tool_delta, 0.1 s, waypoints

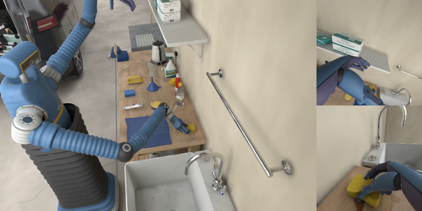R 151 1201 1126, 70 71 11, 15 0 -99, 42, tips 15 13 144, 24 69 142, 6 70 142, -9 32 69. L -222 375 1296, 43 53 -73, -79 -17 -59, 116, tips 15 27 139, 23 -111 142, 6 -111 142, -11 -112 137. Camera 1556, -4 65 76, 100 6 0

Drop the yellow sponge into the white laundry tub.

R499470500501500499497t499501500i499500499m500498499 L500500500500500500500
